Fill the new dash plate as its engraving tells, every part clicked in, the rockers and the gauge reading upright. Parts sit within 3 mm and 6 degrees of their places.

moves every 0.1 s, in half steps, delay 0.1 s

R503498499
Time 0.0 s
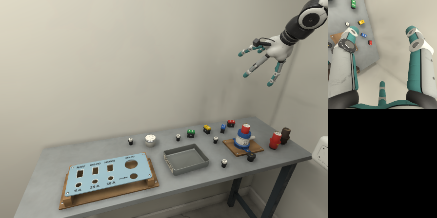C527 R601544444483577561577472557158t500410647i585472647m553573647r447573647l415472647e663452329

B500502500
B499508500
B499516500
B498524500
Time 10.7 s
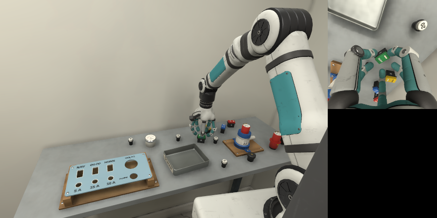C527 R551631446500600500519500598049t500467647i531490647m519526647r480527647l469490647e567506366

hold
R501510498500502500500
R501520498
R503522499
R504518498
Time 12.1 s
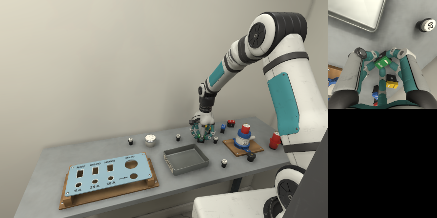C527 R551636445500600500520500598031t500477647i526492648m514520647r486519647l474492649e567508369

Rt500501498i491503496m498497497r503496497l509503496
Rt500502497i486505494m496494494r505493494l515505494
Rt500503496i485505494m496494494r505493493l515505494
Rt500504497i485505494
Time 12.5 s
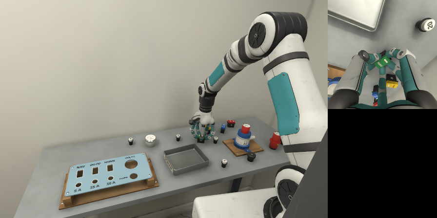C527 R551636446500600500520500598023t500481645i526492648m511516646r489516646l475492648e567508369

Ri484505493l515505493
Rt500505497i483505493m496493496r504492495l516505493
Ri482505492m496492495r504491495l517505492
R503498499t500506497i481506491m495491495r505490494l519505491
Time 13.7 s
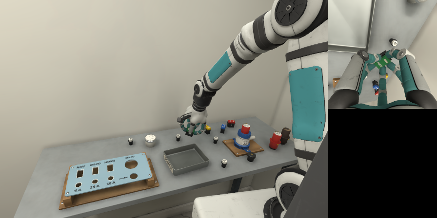C527 R529619434486592536537472589021t500482644i525492647m511516645r490516646l476492647e567493342

R403476444513518530500t500512493i471509483r510482488l529508483
R403480444498518527500t500513493i470509482m490482488r510481487l530509482
R399484444491518523500t500514492i469510481m490481487r510480487l531509481
R399486444487518523500t500514491i468510479m490480486r510479485l532510479
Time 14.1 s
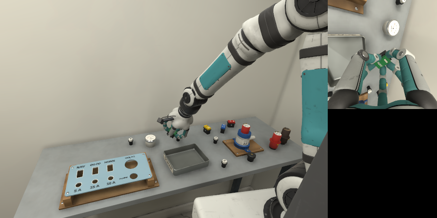C527 R507615422473587542554478581021t500483644i525492647m510516645r490516645l476492647e565491333

R399488444485516522500
R399492444484516521500
R399494444484516521500
R399494444485516519500
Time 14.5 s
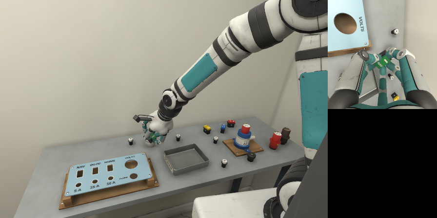C527 R484613409465586536567496574020t500483644i525492647m510516645r491516645l476492647e560492332

R399496444483518518500t500514491i467509478m491479486r509478485l533510478
R397498443483518518500
R399500444483516518500
R399502444480516514500
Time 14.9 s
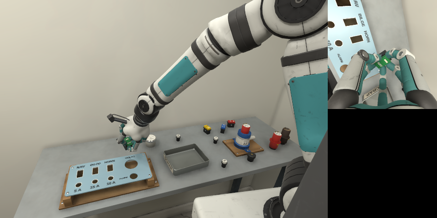C527 R461613397459586530576514564020t500483644i525492647m510516645r491516645l476492647e551494332

R398504446474518501500m492479487r508478486
R398506446469520489500
R403510449469520478500
R410512453470518471500
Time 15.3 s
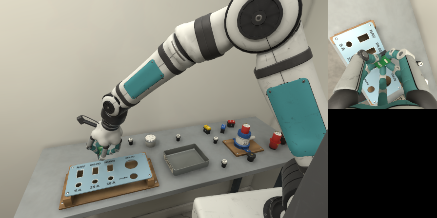C527 R438615384469594517586519548019t500483644i523494646m510515645r491515645l476492647e535502335

R423514462474518469500t500515491i469507480m494480487r506478486l533510477
R437516468477516468500
R450516474482516471500
R469516482489512480500
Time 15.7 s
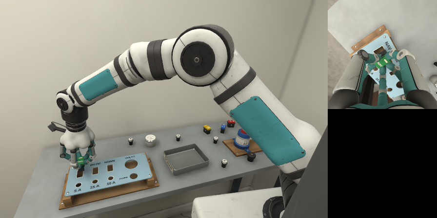C527 R424619377495600502594504533019t500483644i523494646m509515645r491515645l478494646e515519339

R484514491495508488500
R496506495
Ri468507480m495480488r505479487
R503496499499500502500
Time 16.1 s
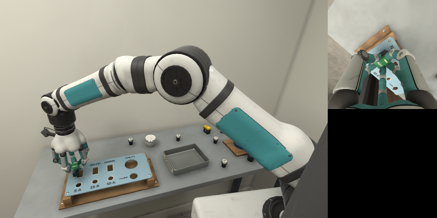C527 R421622375500600500595500530019t500483644i523494646m509515645r491515645l478494646e511525339

hold
hold
R505498499
R511498502500502500500
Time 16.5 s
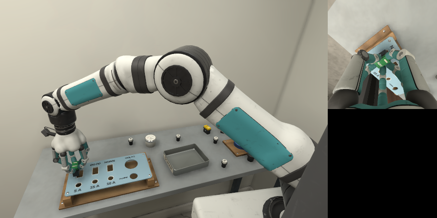C527 R422622375500600500595500530019t500483644i523494646m509515645r491515645l478494646e511524340

R511498504t500516490i468507479m496480488l532508478
R511498504
hold
Rm497480489r504479488
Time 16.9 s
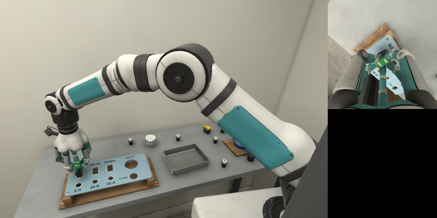C527 R423622376500600500596500529019t500483644i523494646m509515645r491515645l478494646e512523340

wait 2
R503500499
R503504499
R504508498
R504510498
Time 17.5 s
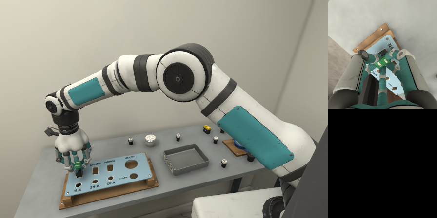C527 R423623377500600500596500529019t500483644i523494646m510515645r491515645l478494646e512524340

R503508499t500517489m498480489r503479488l533508477
R503506499
hold
Ri467506479r502479489
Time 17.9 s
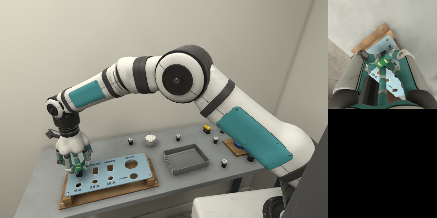C527 R424625377500600500596500529019t500483644i523494646m510515645r491515645l478494646e512524340

hold
hold
R501508498
R501518498t500517490i467506478m499480490
R502522497
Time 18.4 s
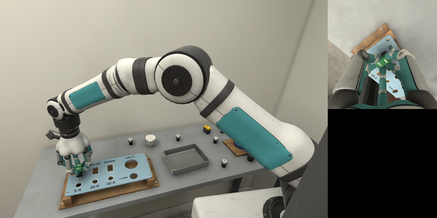C527 R423627377500600500596500529019t500483644i523494646m510515645r491515645l478494646e511525341

R502522497502500501500
R501520498
R501516498
R503524499
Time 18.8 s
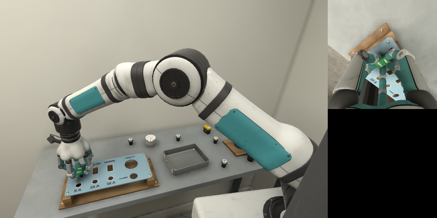C527 R423630376499600501596500529020t500483644i523494646m510515645r490515645l478494646e510527341

R503528499t500515491i470509482m486480484r514479483l530508482
R503528499
hold
R504516498
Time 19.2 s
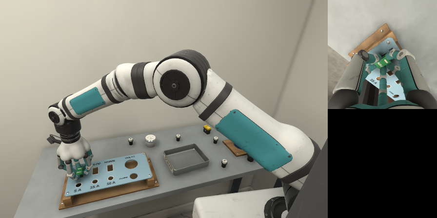C527 R423630376499600501596501529019t500483644i523495646m509516645r492516645l478495646e510527341

R504504498
R504498498
R504492498
hold
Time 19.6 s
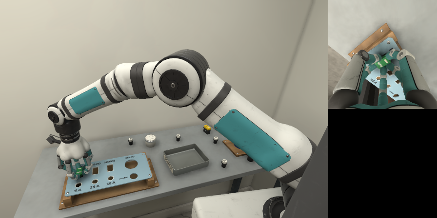C527 R423630376500600500596500529019t500483644i523495646m508516645r492516645l478495646e510527341

hold
R504494498t500507496i484504492m494489493r506488493l516504492
R504498498t500501500i499500500m501500500r499500500l500501500
Rt500499500i501500500l499500500
Rm501501500r499501500
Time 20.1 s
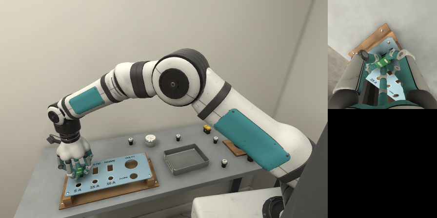C527 R423630376500600500596500529021t500482645i525494647m509517645r492517646l476495647e510526340

R503500499t500500499i498500499m500501500l501499499
Rt500500499i499500499m501501500r499501500l501499499
Rt500495499i502498499m503504500r497504500l497498499
Rt500489501i505496499m507507501r493507501l494496500
Ri506495499m507506501r492507501l494495500
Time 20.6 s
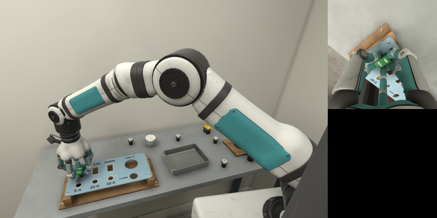C527 R423630376500600500596500529028t500478644i528493646m511519645r490519645l473494646e510526341

Rt500493502i503497500l497497500
R503496499i500499500m503502500
R508484502i498501501m502501500r498501500l501500500
R519472507502500501500t500498500i500500501m502503500r498502500l499500500
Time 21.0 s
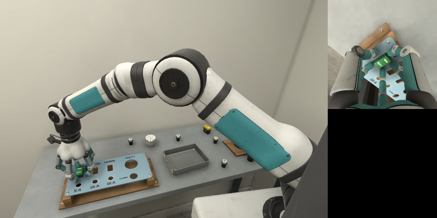C527 R424630377500600500596500529044t500469646i531490646m517524646r483525646l469490646e511526341

R542466520506496513500t500498500
R563466532512490523500r498501500
R580468537518480529500m501501500
R589476542527472529500
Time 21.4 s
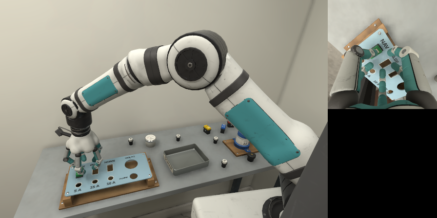C527 R433623382488599506593509535049t500467646i531490647m519527646r481526646l469490646e525510339

R595482548532466528500
R603486553539462525500
R610490557543460518500
R612492558538460501500
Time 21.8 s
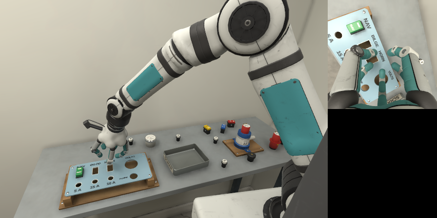C527 R454619394463590525577515562050t500467646i531490647m519527646r480526646l469490646e545497335

R609492558533462487500
R608494560529462478500
R610496561527462474500
R610498561523462472500
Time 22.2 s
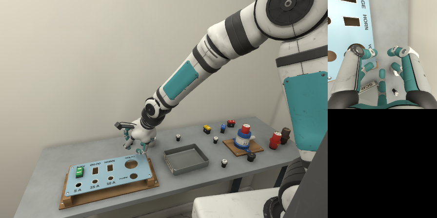C527 R478618408463586535556490583050t500467646i531490647m519527646r480526646l469490646e556493335

R610498561522464469500
R610498561522464469500
R611502559521462468500
R610502561521462468500
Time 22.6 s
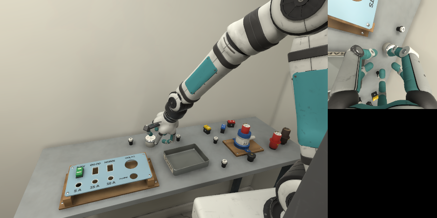C527 R502618421471587541526466591050t500467646i531490647m519527646r480526646l469490646e562492337

R611502564519462467500
R612502562517464466500
R612504562516464465500
R609506563516462465500
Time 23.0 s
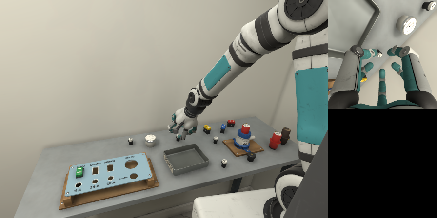C527 R526619435480587546489452587050t500467646i531490647m519527646r480526646l469490646e567493341

R609508563513462466500
R612508562511464465500
R610510561507464465500
R607512559494464466500
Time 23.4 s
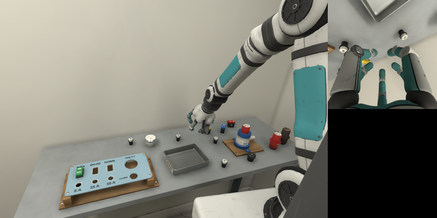C527 R550621449489586549453452574050t500467646i531490647m519527646r480526646l469490646e572495349

R602512559480464467500
R603514562467460469500
R603518562458458473500
R589520554454458483500
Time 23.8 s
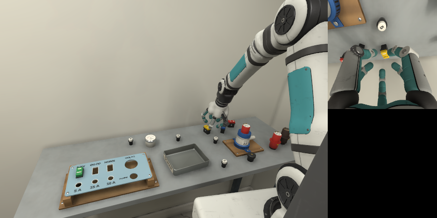C527 R573625462498595530424479561050t500467646i531490647m519527646r480526646l469490646e578505366

R570522543457462491500
R547522527468470495500
R527518513482480499500
R511510504493490500500
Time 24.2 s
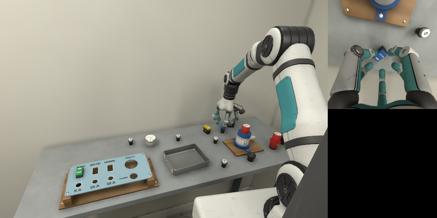C527 R586630470500600501409499542050t500467646i531490647m519527646r480526646l469490646e582519380

R503502499
hold
hold
hold
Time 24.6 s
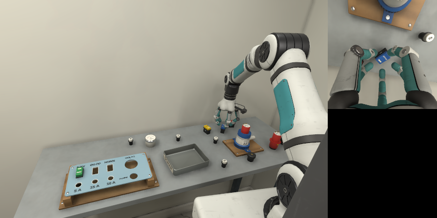C527 R587631471499600499408500540050t500467646i531490647m519527646r480526646l469490646e582520381

hold
hold
hold
R498498499
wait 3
